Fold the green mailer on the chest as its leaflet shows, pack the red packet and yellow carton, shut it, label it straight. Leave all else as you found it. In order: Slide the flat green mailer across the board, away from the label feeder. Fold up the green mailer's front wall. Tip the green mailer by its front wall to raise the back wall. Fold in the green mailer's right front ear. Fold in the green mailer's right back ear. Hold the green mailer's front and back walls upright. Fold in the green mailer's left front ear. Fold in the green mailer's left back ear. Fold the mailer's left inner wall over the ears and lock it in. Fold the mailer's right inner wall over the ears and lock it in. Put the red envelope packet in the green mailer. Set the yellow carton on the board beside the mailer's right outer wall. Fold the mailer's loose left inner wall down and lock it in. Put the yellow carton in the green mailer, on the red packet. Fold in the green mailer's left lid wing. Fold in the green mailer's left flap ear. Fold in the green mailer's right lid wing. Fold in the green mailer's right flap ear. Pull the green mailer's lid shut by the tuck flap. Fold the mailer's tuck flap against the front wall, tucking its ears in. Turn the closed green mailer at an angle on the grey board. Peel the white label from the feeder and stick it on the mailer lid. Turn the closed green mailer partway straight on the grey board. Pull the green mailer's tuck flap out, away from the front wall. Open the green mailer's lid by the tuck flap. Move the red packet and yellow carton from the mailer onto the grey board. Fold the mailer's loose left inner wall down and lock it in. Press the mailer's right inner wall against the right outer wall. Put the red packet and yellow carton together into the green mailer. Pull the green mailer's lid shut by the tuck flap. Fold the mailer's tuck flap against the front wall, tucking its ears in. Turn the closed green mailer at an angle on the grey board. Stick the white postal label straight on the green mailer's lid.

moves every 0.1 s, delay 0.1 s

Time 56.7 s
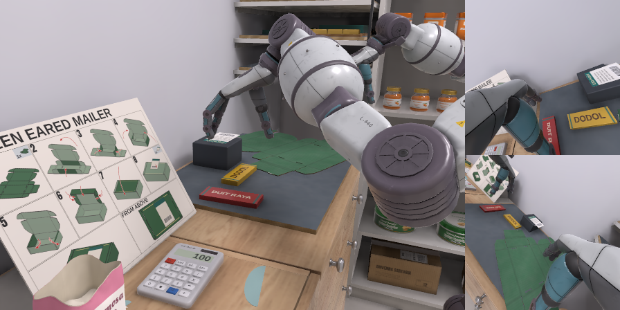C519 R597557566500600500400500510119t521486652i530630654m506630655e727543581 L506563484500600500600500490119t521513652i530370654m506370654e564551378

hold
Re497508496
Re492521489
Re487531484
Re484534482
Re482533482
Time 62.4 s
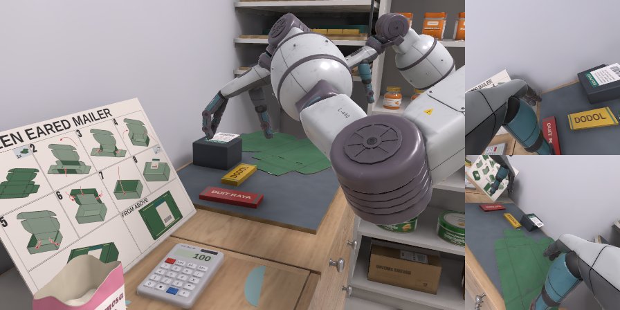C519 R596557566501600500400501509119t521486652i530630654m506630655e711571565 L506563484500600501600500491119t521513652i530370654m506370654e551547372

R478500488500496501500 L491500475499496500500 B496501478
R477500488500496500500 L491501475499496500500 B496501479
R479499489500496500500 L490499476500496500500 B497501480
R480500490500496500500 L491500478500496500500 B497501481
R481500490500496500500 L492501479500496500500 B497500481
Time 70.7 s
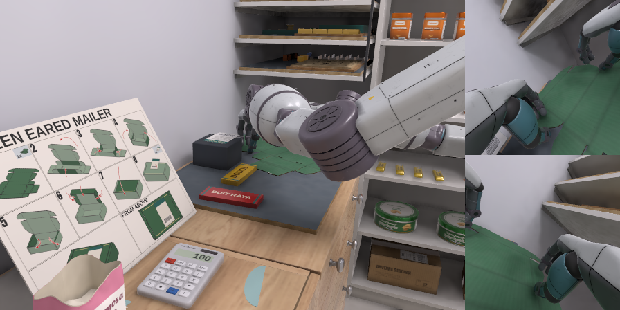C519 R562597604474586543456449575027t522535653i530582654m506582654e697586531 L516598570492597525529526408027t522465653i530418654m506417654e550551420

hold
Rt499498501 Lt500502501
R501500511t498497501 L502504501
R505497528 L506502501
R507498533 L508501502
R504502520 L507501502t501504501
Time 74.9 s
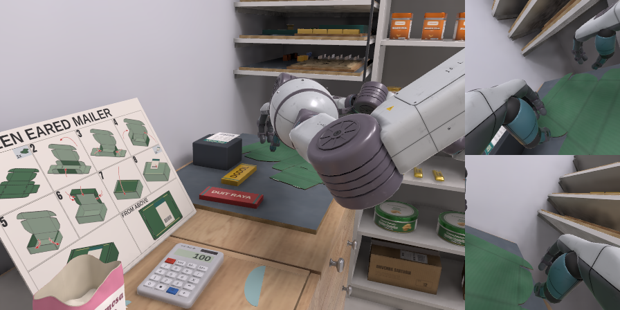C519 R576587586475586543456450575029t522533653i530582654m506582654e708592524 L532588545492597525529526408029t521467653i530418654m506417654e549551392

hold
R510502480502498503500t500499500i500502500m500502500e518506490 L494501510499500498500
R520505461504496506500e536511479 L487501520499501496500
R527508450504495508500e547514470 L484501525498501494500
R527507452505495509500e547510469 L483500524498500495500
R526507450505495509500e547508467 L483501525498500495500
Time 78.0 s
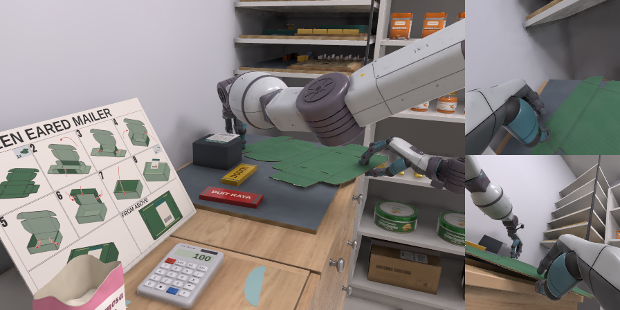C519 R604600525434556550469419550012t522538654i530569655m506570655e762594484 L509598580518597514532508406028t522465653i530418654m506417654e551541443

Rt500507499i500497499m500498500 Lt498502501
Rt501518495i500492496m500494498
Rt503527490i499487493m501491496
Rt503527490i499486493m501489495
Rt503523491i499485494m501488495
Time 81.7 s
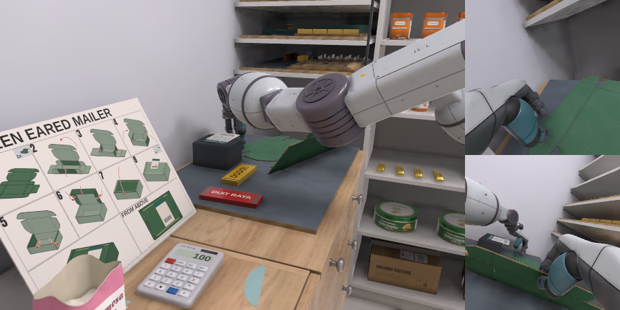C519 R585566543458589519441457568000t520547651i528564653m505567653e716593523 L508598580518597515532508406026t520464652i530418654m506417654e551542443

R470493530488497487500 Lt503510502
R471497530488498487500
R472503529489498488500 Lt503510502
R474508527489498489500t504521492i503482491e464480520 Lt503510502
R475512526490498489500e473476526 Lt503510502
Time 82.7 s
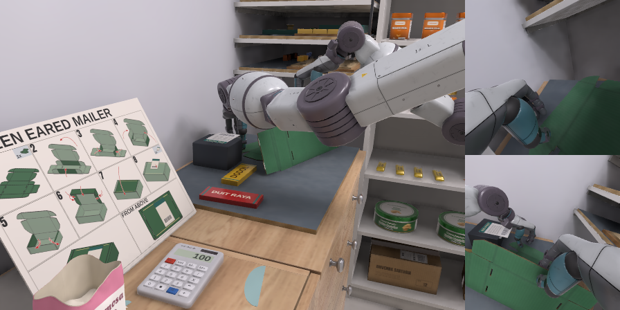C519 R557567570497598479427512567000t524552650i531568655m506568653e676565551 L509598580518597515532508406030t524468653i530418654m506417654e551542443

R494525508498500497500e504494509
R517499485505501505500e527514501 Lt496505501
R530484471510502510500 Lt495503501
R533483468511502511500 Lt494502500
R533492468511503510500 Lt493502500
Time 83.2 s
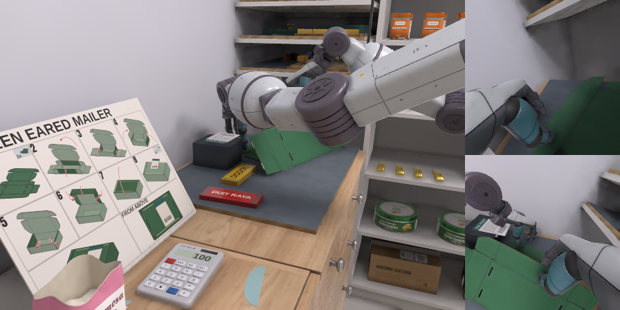C519 R559567568494598482427508568000t524554649i531570655m506569654e684568553 L509598580519597514532508406031t525469654i530418654m506417654e551541444

R534500468511503510500
R535504467511503511500 Lt493502500
R533507469510503510500 Lt493501500
R521509480506502506500 Lt492500500
R508509494 Lt492500500
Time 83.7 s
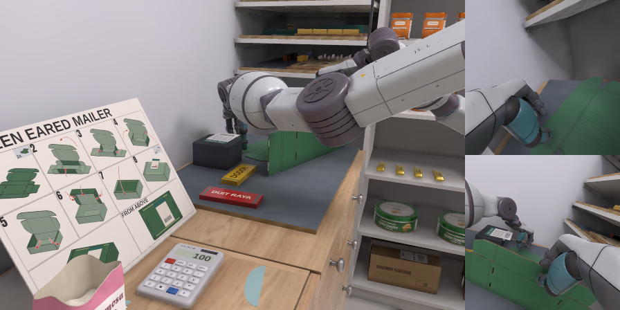C519 R575562552473596502432479571000t524553650i531569655m506569654e704579546 L510598580519597514532508406031t523469654i530418654m506417654e551542443

hold
Lt493499499
Lt492498499
L499504498
L501486496501501500500t492498499
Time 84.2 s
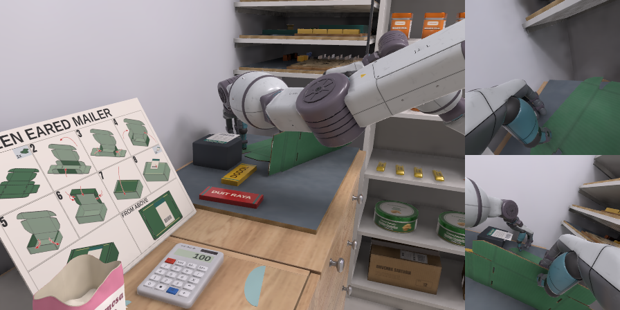C519 R576562552472596503433478571000t524552650i531569655m506569654e704579546 L509598580519597514532508406030t522468654i530418654m506417654e551542443

L504468491
L507459483t503499499
L509465474t506500500e485493466
L509470471e485493464
L508469471
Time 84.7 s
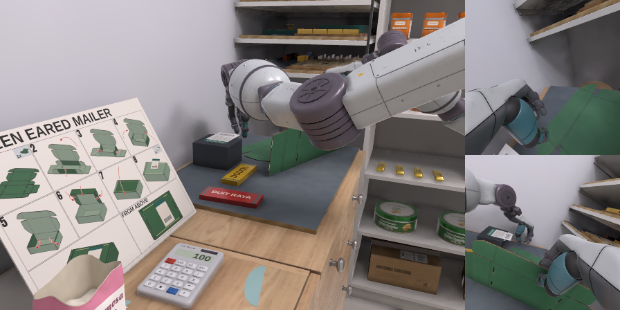C519 R576562552472596503433478571000t524552650i531569655m506569654e704579546 L512582571518597516532509406028t519466653i530418654m506417654e544539428

L509471472
R500509501 L508471471500503500500t501498500i500501500m500502500
R504509498500501500500e508501499 L504477467501508504500t501495500i500504500m500504500
R507508495501501501500 L500483462502513508500
R508508493501501502500 L499487460503515509500t500496500i500504500m500504500
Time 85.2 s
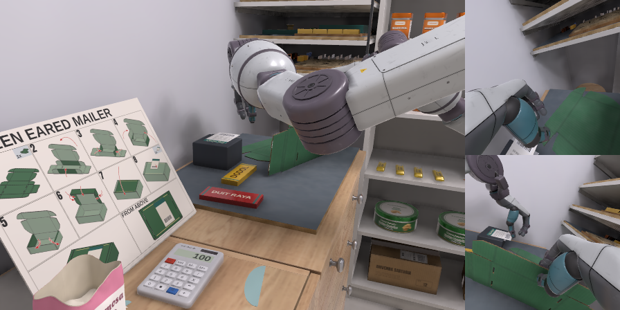C519 R576563551471596503433477571000t524552650i531569655m506569654e706579546 L515568556514598516525512404023t521463653i530420654m506420654e539536410

R508508493501501502500 L499486460504516509500t500496500i500504500m500504500
R509507493501501502500 L499486461504516509500i500504500m500504500
R509507493501501502500 L498486461504516510500t500496499i500503499m500501500
R508506493500501502500 L499487460504516510500t500501500i499500500
R508505493500501502500 L499486460503516510500t500499500i500501500m500500501
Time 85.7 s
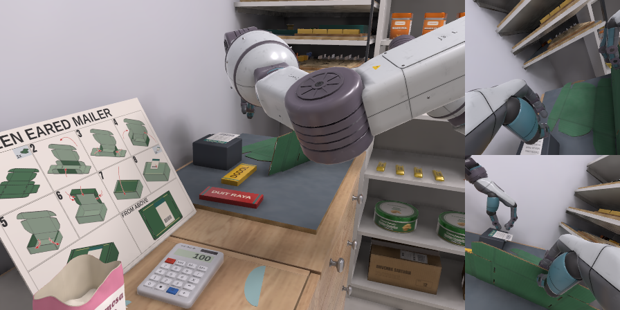C519 R580563547467594506435472571000t524552650i531568655m506569654e712582543 L515560536501598521495521402012t522458653i530426654m506424654e538532389

R508504493501501502500 L499486460503516509500t501492498i500505499m500503499
R511504490502501502500 L502489460503514508500t502483495i500511497m500506498
R518505485503502504500 L512497459502509505500t500502501i500498501m500501500e505488456
R524507479504502505500t502520491i498482492 L522504458i500495502
R528509475505502506500e538510482 L528507458
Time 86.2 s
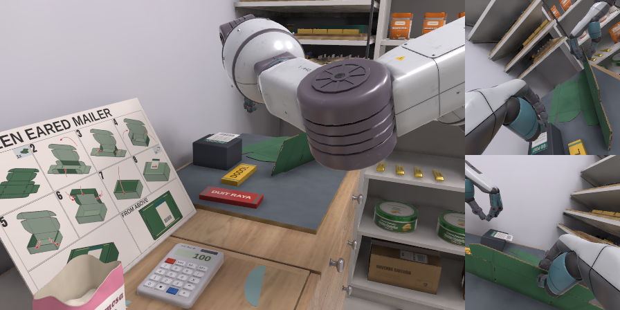C519 R587565542462592511438466571000t523551650i531568655m506570654e722586537 L517555516492596527472524407003t522452652i530429654m506428654e540527368

R528511476505502506500e539508482 L530507461
R526518478504501504500e540507480 L532509469
R524524479502501502500e539505479 L534511477
R524527479501501501500e539503479 L536511481
R522528480501500501500 L535511483
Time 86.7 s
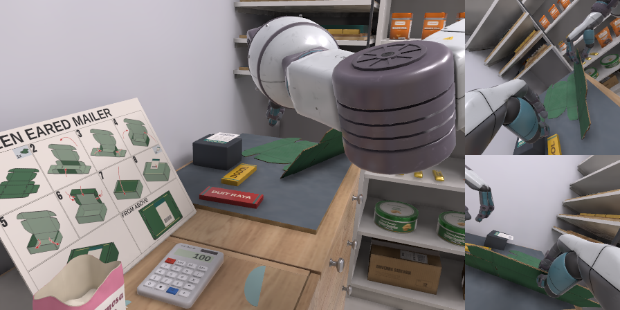C519 R600572531455587518443456569000t523550651i530567654m506570654e741588528 L533559499492596527472524407012t522458653i530426655m506426654e545520349

R516530484500499500500t504523491i499484493 L533512487499499499500
R509531488499498499500 L531513492
R506532490498498499500 L529513495500498499500
R502532491497496498500e516496499 L527515495500496499500
R493529491497491498500t504526488i499486494e507493512 L525515496500492500500
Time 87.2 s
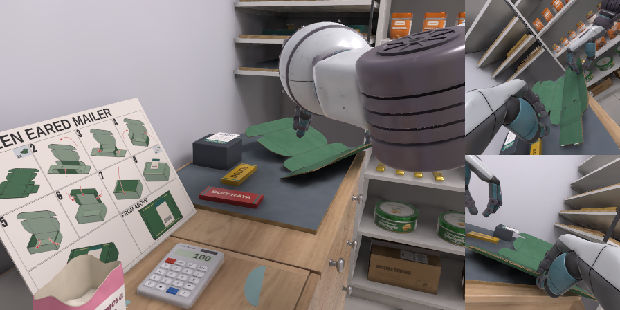C519 R606586524455587518441455568000t523547652i530566654m506570654e754588522 L549565494492596527475524406012t522458653i530426655m506426654e548518342

R483524492497487498500e498491522 L524516497500488500500
R479523492497485497500 L523516499500486500500
R477520489497485497500 L519515500500487499500
R475514483497487498500m500494498 L508514502500492495500
R472508478498490500500e475504507 L498514504501497492500
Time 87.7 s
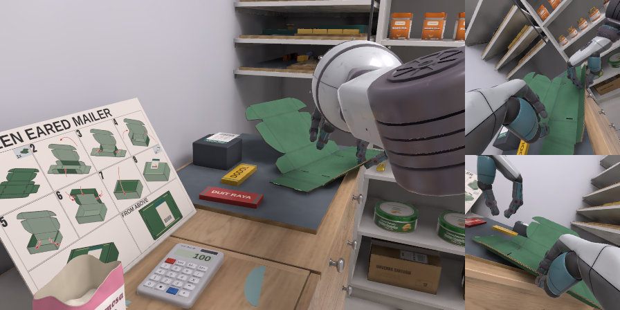C519 R597597518455589507426459554000t524548651i530567654m506568653e749585530 L561572493488596524495524403012t522458653i530426655m506426654e552525341

R471505474498492500500e471506503 L492514506501500490500
R474506476498493499500 L493513506501500491500
R483505486498495499500 L495506504501500495500
hold
R499505499
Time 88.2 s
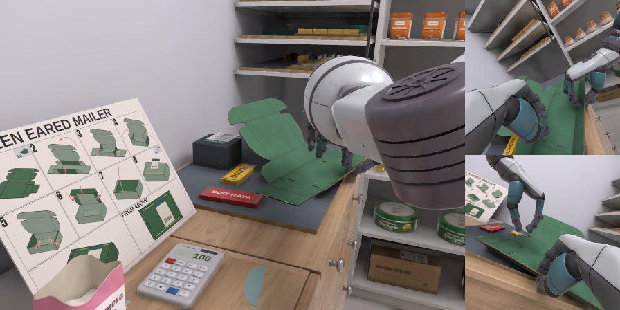C519 R586597508454589502421459546000t524548651i530568654m505569653e739588531 L559577495500597526499526403012t522458653i530426655m506426654e552526342

hold
hold
hold
hold
Rt502526488 L498500500
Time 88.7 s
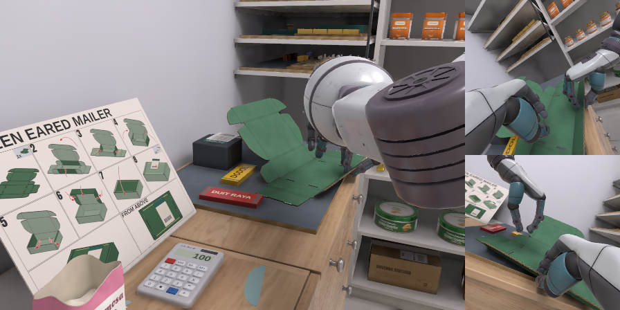C519 R586597508454589502421458546000t524548651i530568655m505569653e739588530 L559577495500597526499526403012t522458653i530426655m506426654e552526342

hold
hold
L500501501
hold
R500505501 L500501502 B500500501
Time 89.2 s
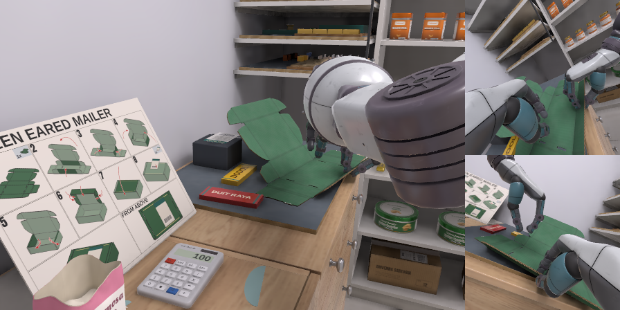C519 R586597508454589502421458546000t524548651i530568655m505569653e739588530 L559577495500597526499526403012t522458653i530426655m506426654e552527342

R502505503498500498500 L501500504500501500500 B499501503
R504505507498501498500 L503500508 B499503505
R506505510 L505500512500502500500 B498504508
R508505513498502499500 L506501515500502500500 B498505510
R509505516498502499500t501527488i499485494m501494499 L507501519500503500500 B497505513
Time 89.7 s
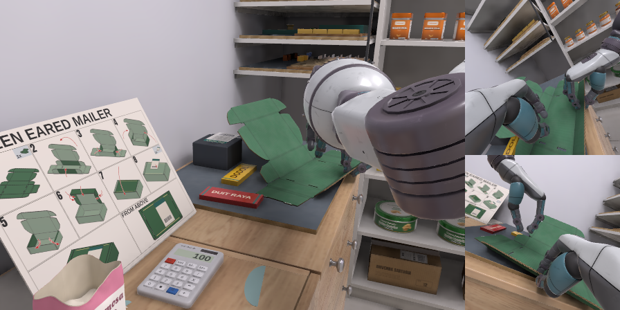C519 R586597508454589501421459546000t524548651i530568655m505569653e740587531 L558577496500597526498526403012t522458653i530426655m506426654e553531342

R511505519499503499500 L509500522500503500500 B496506515
R513505522499503498500e514491510 L511500525500503500500 B496508517
R514505524498504498500e516489511 L512500527500504500500 B495509519
R515505526498504498500e518489511 L512500529500504500500 B495509521
R516505528499504499500e520489510 L513500532500505500500 B495510522
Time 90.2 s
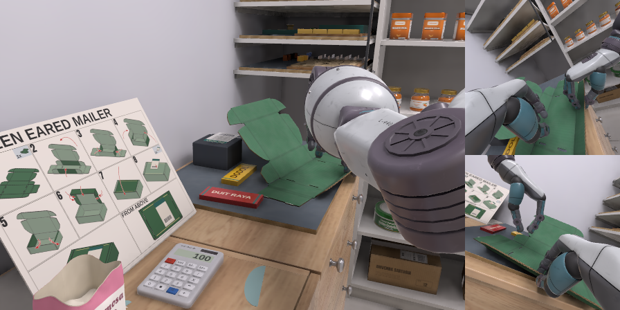C519 R587597508454589501421459546000t524549651i529568655m506569655e740583533 L558577496500597526498526403012t522458653i530426655m506426654e555540343

R517505529499504499500e520489510 L516501534500505500500 B495510523
R517505530499505499500e521487510 L515500535500505500500e494515537 B494511524
R518505531499505498500 L515500535500505500500 B494511525
R518505532499505498500 L515500535500505500500 B494511526
R518505532498505498500 L516502535500505499500 B494511526
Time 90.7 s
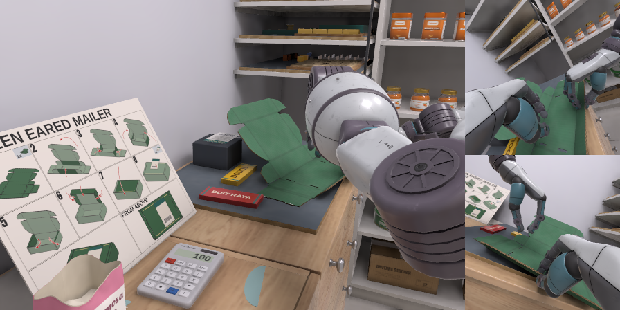C519 R587597508454589501421459546000t524549651i529568655m506569655e740577536 L559577496500597525498525403012t522458653i530426655m506426654e557549345

R518504531498505499500 L515501535500505500500 B494511525
R517505530499505499500e521484511 L515500535501505500500 B494511524
R517505529499505499500 L514500533500504500500 B494510523
R516504528499505498500 L514500532500504500500 B494510523
R515504527499504498500 L513501530500504500500 B495509521
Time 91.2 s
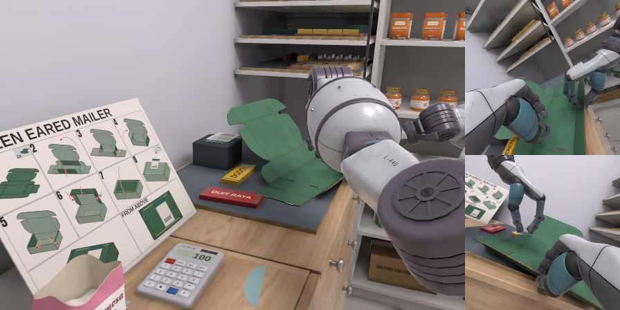C519 R587597508454589501422459546000t524549651i529568655m506569655e740569539 L559577496501597526498526403012t522458653i530426655m506426654e560554346

R514504524499504499500 L512501528500504500500 B496509520
R512504522499503499500 L510500525500504500500 B496508517
R511504520499503499500e512486509 L509500522 B496507516
R509504517499503498500 L508500519501502500500 B497506514
R508504514t501527487i500486495m500494497 L507501516501502500500 B497505511
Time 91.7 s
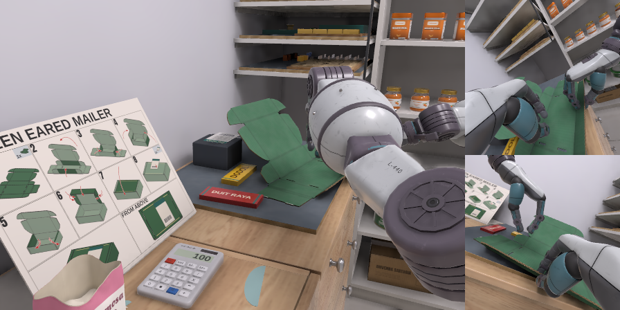C519 R587597508454589501421459546000t523549651i529568655m506569655e739563541 L559577496501597526498526403012t522458653i530426655m506426654e563557346

R506504511499501499500 L504501513500502500500 B498504508
R504504508499501499500 L503501509 B499503506
R502504505 L502500505500501500500
hold
hold
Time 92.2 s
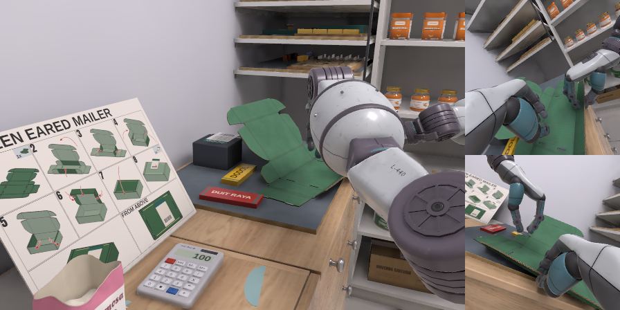C519 R587597508454589501421459546000t523549651i530568655m506570654e739561541 L559577496501597526498526403012t522458653i530426655m506426654e564557347

hold
hold
R504499502500495500500 L502498507500501500500
R508498504500491500500 L504496514
R511498505500488499500 L505494518500502500500
R510499503499488499500 L505496514
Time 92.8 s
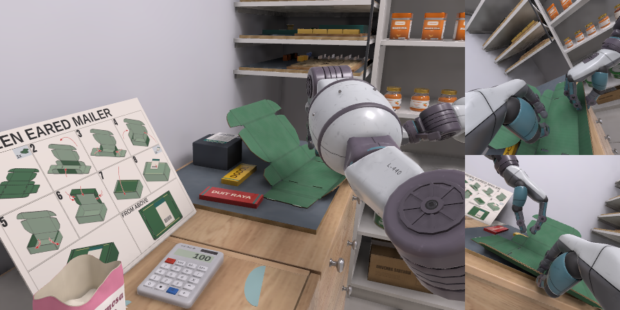C519 R589597509453589498418458540000t523549651i530568655m506570654e742553547 L560576500501597526497526404012t522459653i530426655m506426654e563557351

R502500491499491499500 L499498496500499500500
R493500477499493499500 L493501477500496500500
R487500468499494499500e481515497 L488502464500495500500
R485500467500495499500e479518495 L488503463500496500500
R484501466e476525489 L485504464500497500500
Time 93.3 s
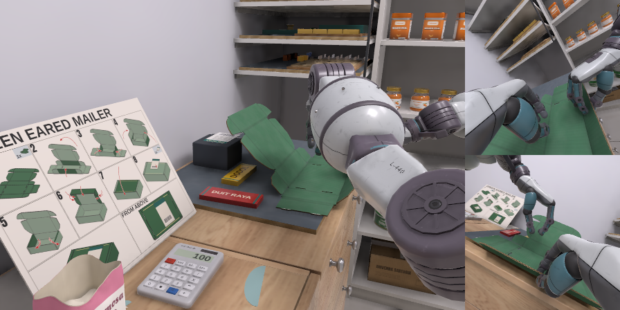C519 R587596500454589491414458528000t523549651i530568655m506570654e738555548 L558576492500597526500526403012t522459653i530426655m506426654e564556341

R482501464e474531483 L483507466
R481501462e472534479 L481507465
R480500462 L480506465
R481501464 L480509470500501499500
R481500467 L480511477
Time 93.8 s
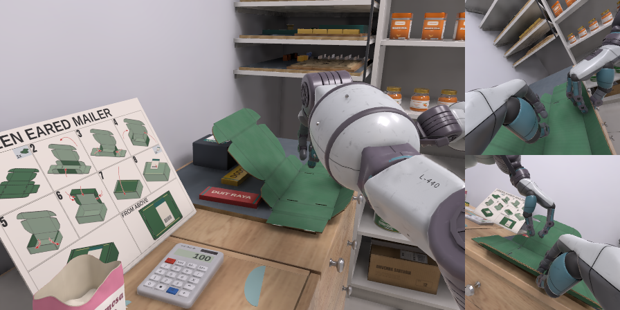C519 R578596482455589491413459527000t523549651i530568655m506570654e724571537 L549579475499597526502526403012t522459653i530426655m506426654e566552324

R482501470499501500500 L480513481500501500500
R483501473e475522478 L481512483500501500500
R489501482e482512488 L488508488
R495500493500500499500e491503497
L500500500
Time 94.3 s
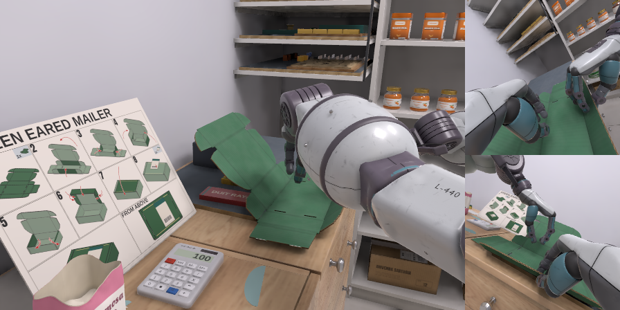C519 R571596469454589491414458528000t523549651i530568655m506570654e715580527 L540584466500596526501526404012t522459653i530426655m506426654e567550318

hold
hold
R500501500t502527487i500487495
L500507503
L500518510500498500500
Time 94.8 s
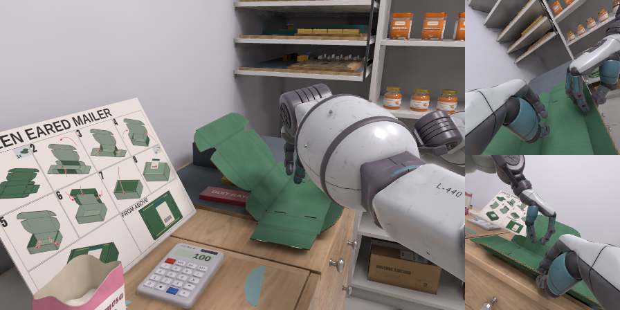C519 R571596469454589491414458528000t523549651i530568655m506570654e715580527 L541584466500597526501526403012t522459653i530426655m506426654e568550319

L501527512
L500528508
L500526502
L500525499
L500520499
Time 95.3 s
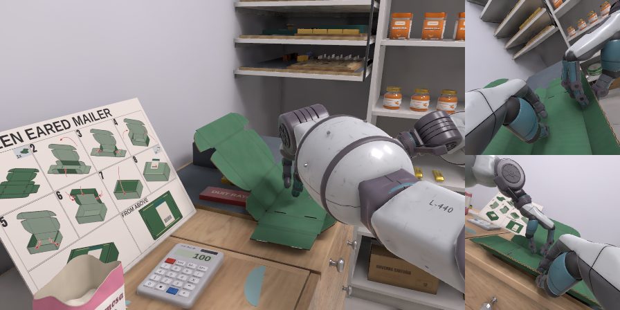C519 R571596469454589491414458528000t523549651i531568655m506570654e715580527 L541596470500597526502526403012t522459653i530426655m506426654e570555322

hold
L501510501t498502500
Lt498503501
Lt498504501
L500510502
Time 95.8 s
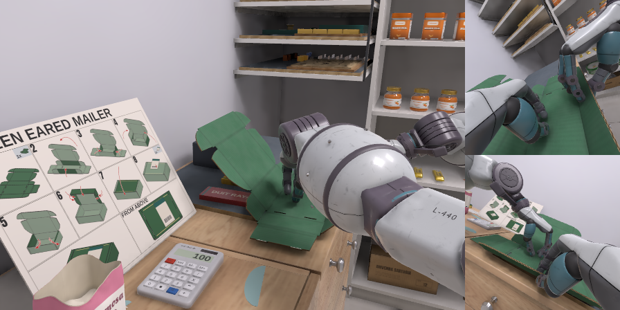C519 R571597469455589491414459529000t523549651i531568655m506570654e715580527 L541598469500597526503526403009t522456652i530426655m506426654e571555322

L500511502t498505502
Lt498506502
hold
Lt498507502
Lt498508502
hold
R498497501499502500500t501514495i499494498m500497499 Lt498509502
R494496503497506500500t499500500i500499500m500499500
R491495505495510500500t500499500i500501500m500501500 Lt497509502
R488495506494511500500 Lt498510502
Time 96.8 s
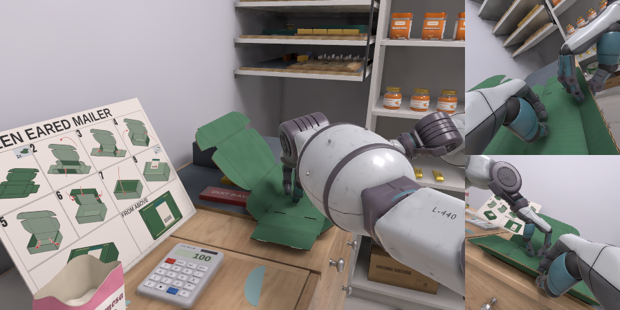C519 R570596470454588492415459534003t522546652i531568655m505570655e714583523 L541598470500597526503526403009t521456653i530426655m506426654e570556322

R487490506497510503500t502504499i500501500m500501500 L499512501t499511502
R487482506501508508500i500501500
R487480505504505512500t503506498i500504500m500504500 L500511500500500500500t500513503
R487484505505504512500t504502498i500510500m500508500e502507487
R487491504505503511500t503498498i500511500m500510500 Lt501515504
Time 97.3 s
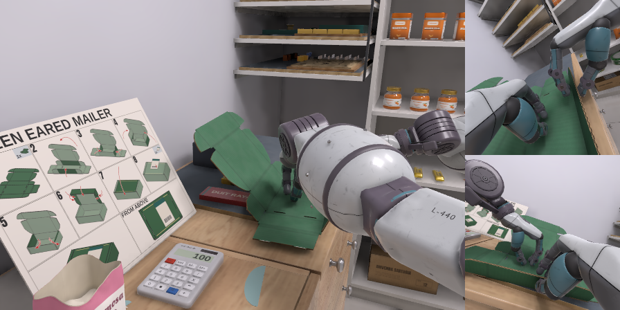C519 R565590473444583497426451546013t521538653i531571655m505573654e714588514 L541598470499597526503526403007t519454652i530426655m506426654e571556322

R487494504504503511500t502498499i499508500 Lt502516504
R487497505505504513500t502500499 Lt503517504
R485501506506505515500 Lt503518504
R485505505506505515500t502506499e508512469 Lt504519504
R487508504505503512500t502507499 Lt504520504
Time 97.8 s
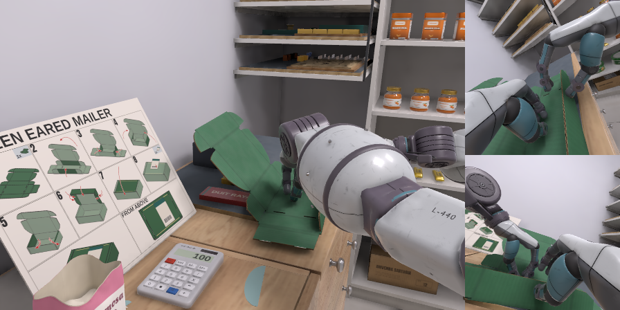C519 R558588475428569508441433545033t521528653i530581655m505581655e717593503 L541598470499597526502526403008t519454652i530426655m506426654e571556322

R490507503503502508500t502509499 Lt505521504
Rt502508499
R496503501t501506500 L501511499t505522504
R496503501501500501500 Lt505522504
Lt506523504
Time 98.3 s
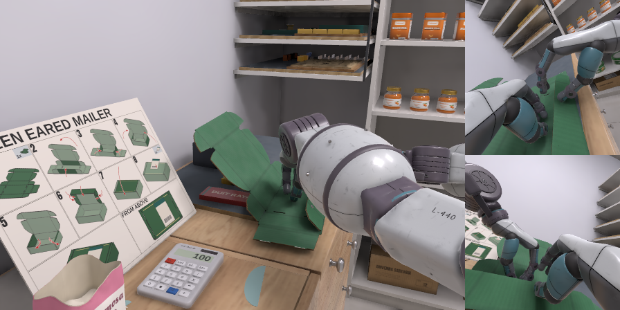C519 R556590476423562512448427544025t523536652i530581655m505581655e718594499 L540598470499596526502526404009t520455652i530426655m506426654e571556322

Rt499501500 Lt506523504
Lt506524504
R498500501499499498500t499500500 Lt506524504
R502497500497498493500 Lt506525504
R505494499496497489500t498499501
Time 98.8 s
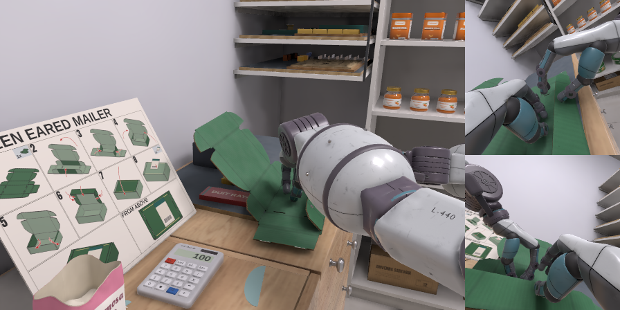C519 R557589476424564511446428544024t523537653i530581655m505581655e718593501 L540598470499596526502526404009t521456652i530426655m506426654e570556322

R507493497495496487500t498497501 Lt506526504
R509495497494496486500 Lt506526504
R510496499494496486500t499497500e489488530 Lt506526504
R510497501495495486500 Lt506527504
R510496503495495486500
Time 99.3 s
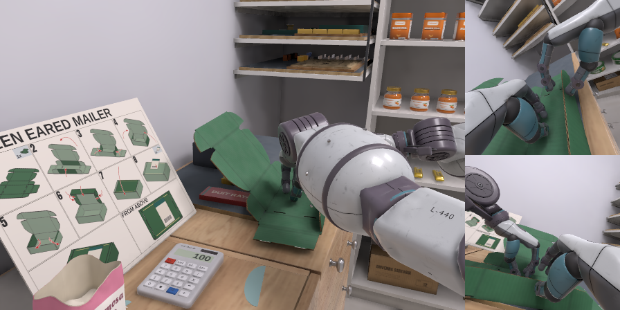C519 R562587475440580500429447546027t521533653i530581655m505581655e713588514 L540598471499596526502526404011t521457653i530426655m506426654e570556322

R513494505494496491500 L504510497
R517491509492497500500 L506506496
R520489513491498507500 L509502495t505525503
R522488513490498510500t501501500 L509499495
R523492515489497506500t501502500e540476522 L509499495t503517502
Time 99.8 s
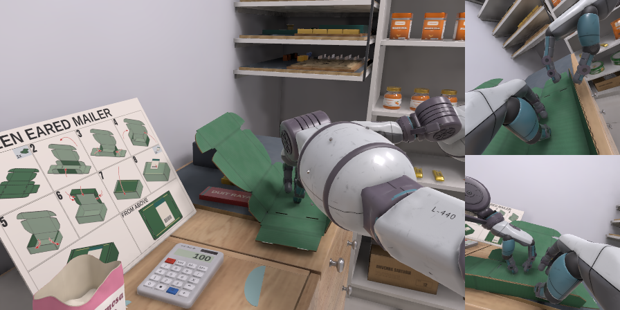C519 R570583478443581486425455548028t521533653i530581655m505581655e724581523 L542596470499597526502526403022t524469655i530426655m506426654e571555321

R524499519487494498500 L509501495t501509501
R525505523486492491500 L510503496t499501500
R526508524485491488500 L511504496t499495499
R527508524485491488500t500501500i500499500m500499500 L510506497t499492499
R527508524485491488500t500505499i500496499m500498499 L506510498t500490499
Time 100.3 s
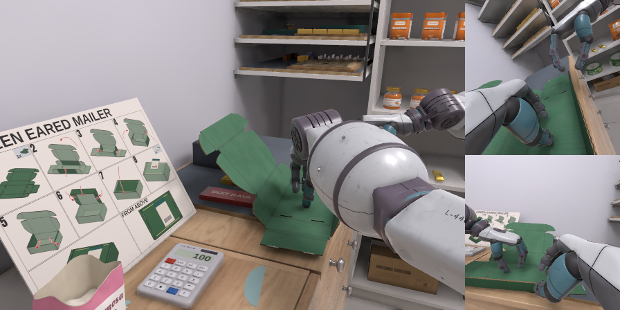C519 R583583487453579462416473548026t522535653i530581655m505581655e736557547 L547596467499597525502525403028t523475656i530426655m506426654e573556318

R526508523485491487500t500501500i500499500m500499500 L503514499t501489499
R526510524485490487500 L501517500t501489498
R520508521488492490500 L500518501t501491498
Lt501495499
R502502505 Lt500499500
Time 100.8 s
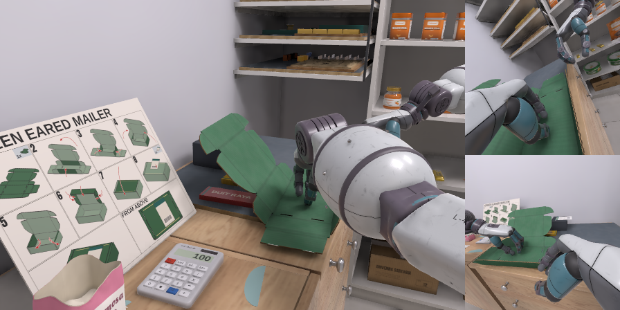C519 R597586496474575439408499538023t522536653i530579655m505580655e739526565 L547598466499597525502525403009t522455652i530426655m506426654e573556318

R499501501499500499500 L501512502
Lt499507503
Lt499510503
Lt499511504
Lt499513504
Re505512493 Lt499514504
